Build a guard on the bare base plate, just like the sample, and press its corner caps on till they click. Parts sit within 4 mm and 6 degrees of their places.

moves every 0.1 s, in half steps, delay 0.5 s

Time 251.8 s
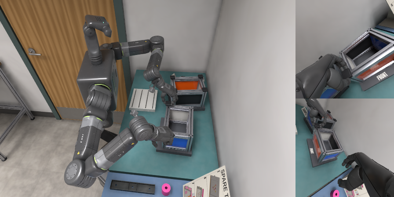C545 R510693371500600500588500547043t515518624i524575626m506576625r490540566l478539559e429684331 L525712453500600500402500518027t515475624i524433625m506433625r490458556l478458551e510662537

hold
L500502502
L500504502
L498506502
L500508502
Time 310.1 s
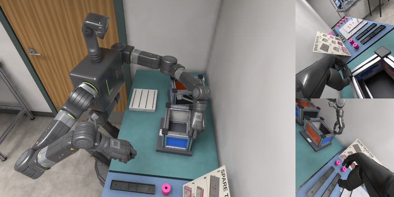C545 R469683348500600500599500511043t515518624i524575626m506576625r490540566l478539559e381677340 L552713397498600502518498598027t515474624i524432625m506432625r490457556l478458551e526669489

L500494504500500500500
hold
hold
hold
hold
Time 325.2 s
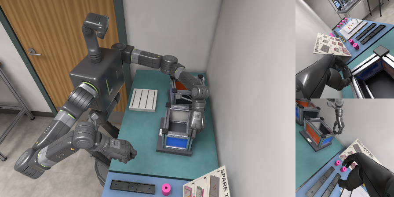C545 R469683349500600500599500511043t515518624i524575626m506576625r490540566l478539559e381677340 L551713398500600499519501598027t514475624i524433625m506432625r490457556l478458551e527670492

L498496504
L498486504500500500500
L502482498
L507484495500498500500
L505490494
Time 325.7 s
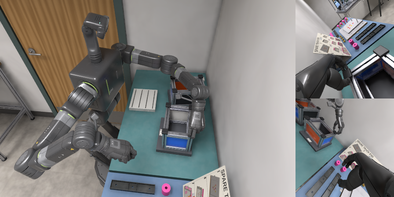C545 R469683348500600500599500511043t515518624i524575626m506576625r490540566l478539559e381677340 L551713398501600500519500598027t514475624i524433625m507432625r490457556l478458551e527670492

hold
hold
Lt505472490
hold
hold
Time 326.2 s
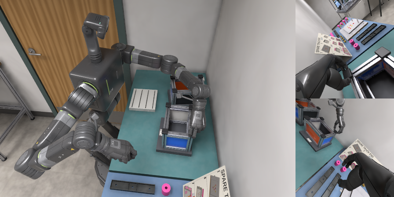C545 R469683348500600500599500511043t515518624i524575626m506576625r490540566l478539559e381677340 L552710397500600500518500598027t515475624i524433625m507432625r490457556l478458551e527669490

L498500502498498500500
L498502502500496500500
L500504502500496500500
L500504502
L500506502
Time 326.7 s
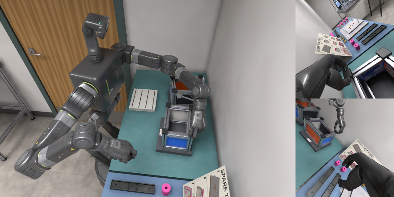C545 R469683348500600500599500511043t515518624i524575626m506576625r490540566l478539559e381677340 L552710397500600500518500598027t516474624i524432625m507432625r490457556l478458551e527669490

L498506504
L498506504
L498506504
L500506502
L500506502t502472491e500494496
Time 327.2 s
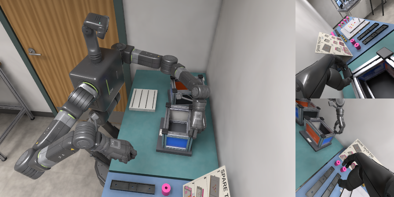C545 R469683348500600500599500511043t515518624i524575626m506576625r490540566l478539559e381677340 L552712397500600500516500599027t516474624i524432625m507432625r490457556l478458551e527669491

Le500494496
L500506504
hold
hold
hold
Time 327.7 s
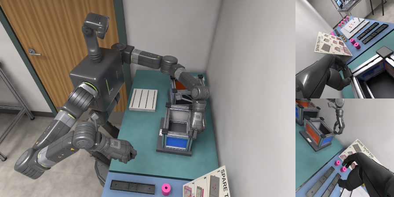C545 R469683348500600500599500511043t515518624i524575626m506576625r490540566l478539559e381677340 L552713397500600499516500599027t516474624i524432625m507432625r490457556l478458551e527670491

L500498504
L498490504
L496488504
L495490506
L497498506500502500500
hold
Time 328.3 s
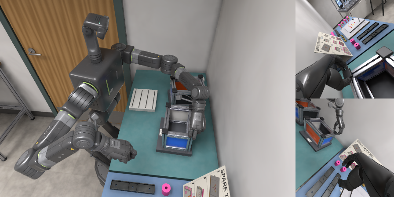C545 R469683348500600500599500511043t515518624i524575626m506576625r490540566l478539559e381677339 L552713397500600499516500599027t516474624i524432625m507432625r490457556l478458551e527669491

hold
L498498502
hold
hold
L500498504
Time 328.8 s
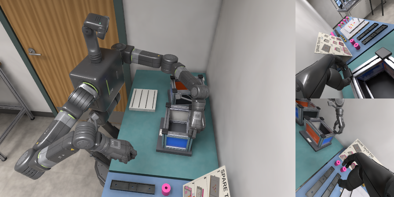C545 R469683348500600500599500511043t515518624i524575626m506576625r490540566l478539559e381677339 L551712397500600500517500599027t515474625i524432625m507432625r490457556l478458551e527669491

L500500504
L500502504
L500506502
L500506502
L498506502
L498506504
L498506504
L500506504
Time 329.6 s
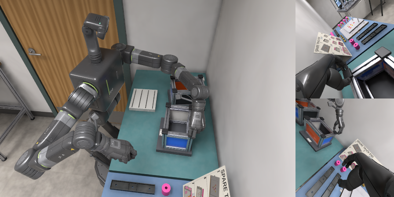C545 R469683348500600500599500511043t515518624i524575626m506576625r490540566l478539559e381677339 L551713397500600500517500599027t515474625i524432625m507432625r490457556l478458551e527669492

L500506502
L500508502
hold
hold
L500504504
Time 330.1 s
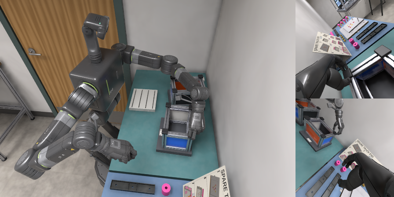C545 R469683348500600500599500511043t515518624i524575626m506576625r490540566l478539559e381677339 L551714397500600500517500599027t515474625i524432625m507432625r490457556l478458551e527670492

L500504504502500500500
hold
L502502500
L500500500
hold
L496500504
hold
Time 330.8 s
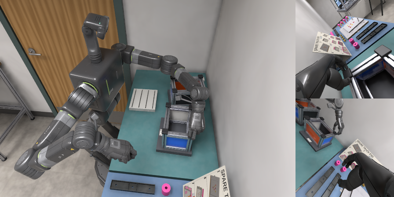C545 R469683348500600500599500511043t515518624i524575626m506576625r490540566l478539559e381677339 L551715397501600500517500599027t515474625i524432625m507432625r490457556l478458551e527670491

L498502504
L498504502
hold
L498506502
L500504504
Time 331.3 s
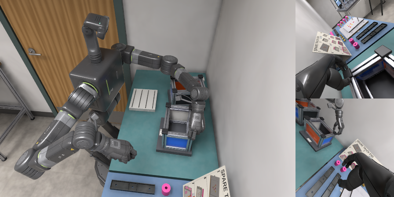C545 R469683348500600500599500511043t515518624i524575626m506576625r490540566l478539559e381677339 L551714397501600500517500599027t515474625i524432625m507432625r490457556l478458551e527670491

L499502506
Lt504472490
L499502506
L503500506
hold
L502498502
L502498500
hold
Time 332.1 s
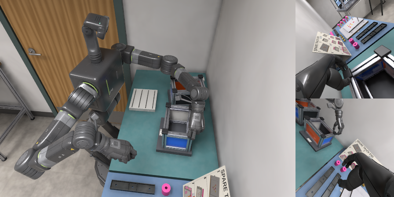C545 R469683348500600500599500511043t515518624i524575626m506576625r490540566l478539559e381677339 L551714397501600500517500599027t515474624i524432625m507432625r490457556l478458551e527670492

L502502502
L500504504
hold
L500506502
hold
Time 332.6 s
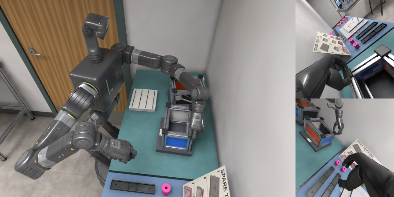C545 R469683348500600500599500511043t515518624i524575626m506576625r490540566l478539559e381677339 L552714397500600500517500599027t516474624i524432625m507432625r490457556l478458551e527670491

L500502502
L502502500
hold
L498500498
hold
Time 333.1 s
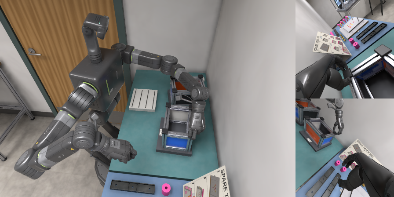C545 R469683348500600500599500511043t515518624i524575626m506576625r490540566l478539559e381677339 L552715397501600500517500599027t516474624i524432625m507432625r490457556l478458551e527670491

L496500500
L496498502
L496498502
L498502502
L500504502
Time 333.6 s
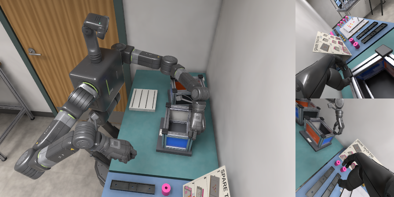C545 R469683348500600500599500511043t515518624i524575626m506576625r490540566l478539559e381677339 L552714397500600500517500599027t516474624i524432625m507432625r490457556l478458551e527670490

hold
L498504504
hold
L498502504
L498502504
L498502504
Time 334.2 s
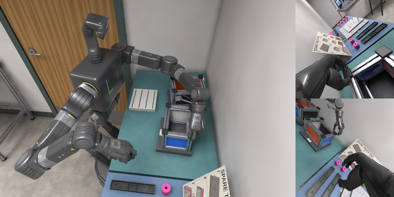C545 R469683348500600500599500511043t515518624i524575626m506576625r490540566l478539559e381677339 L551714397501600500517500599027t516474624i524432625m507432625r490457556l478458551e527670490

L495500506
hold
L497498506
L497498506
L499500506
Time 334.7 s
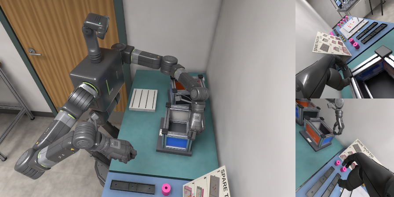C545 R469683348500600500599500511043t515518624i524575626m506576625r490540566l478539559e381677339 L551714397501600500517500599027t516474624i524432625m507432625r490457556l478458551e527670491

L500502504
L498504504
L498504504
hold
L500504502
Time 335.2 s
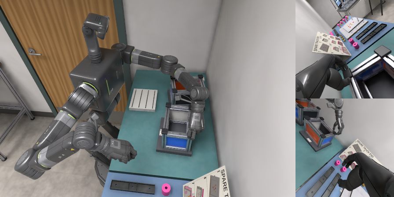C545 R469683348500600500599500511043t515518624i524575626m506576625r490540566l478539559e381677339 L551714398501600500517500599027t516474624i524432625m507432625r490457556l478458551e527670492

L500502504
L501502506
hold
L501500506
L503500506
hold
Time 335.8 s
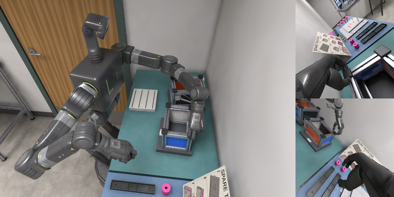C545 R469683348500600500599500511043t515518624i524575626m506576625r490540566l478539559e381677339 L551715397501600500517500599027t516474624i524432625m507432625r490457556l478458551e527671492

L504498504
L504498502
L502502502
L500504504
hold
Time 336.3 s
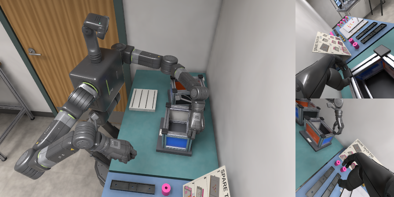C545 R469683348500600500599500511043t515518624i524575626m506576625r490540566l478539559e381677339 L551714398500600500517500599027t516474624i524432625m507432625r490457556l478458551e527671492

L500506504
hold
L502502502
hold
hold
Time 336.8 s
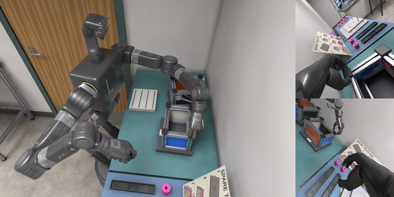C545 R469683348500600500599500511043t515518624i524575626m506576625r490540566l478539559e381677339 L552715398500600500517500599027t516474624i524432625m507432625r490457556l478458551e527671492

L500504502
L500506504
hold
L502506504
L504504500t502472491
L504504498
L502502500
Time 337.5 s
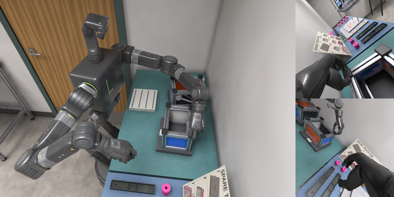C545 R469683348500600500599500511043t515518624i524575626m506576625r490540566l478539559e381677339 L552715398500600500517500599027t516474624i524432625m507432625r490457556l478458551e527671492

L500500500
hold
L498500498
L496498498
L496500498
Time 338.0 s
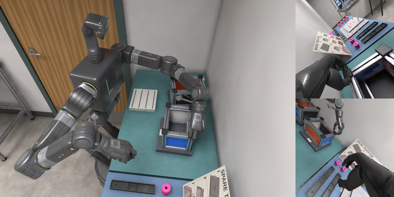C545 R469683348500600500599500511043t515518624i524575626m506576625r490540566l478539559e381677339 L552714397500600500517500599027t516474624i524432625m507432625r490457556l478458551e527671491

L498502502
L500504504
L500506504
L500506504
L502504504
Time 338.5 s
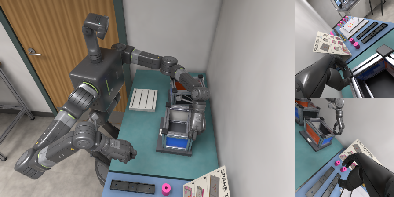C545 R469683348500600500599500511043t515518624i524575626m506576625r490540566l478539559e381677339 L552714397500600500517499599027t515474625i524432625m507432625r490457556l478458551e526670490

L500502502
L500502500
L498502498
L496500502
hold
hold
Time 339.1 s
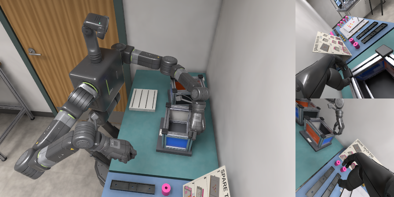C545 R469683348500600500599500511043t515518624i524575626m506576625r490540566l478539559e381677339 L552714397501600500517500599027t515474624i524432625m507432625r490457556l478458551e526671490

L496498502
hold
L498502504
L500504504
L498504502
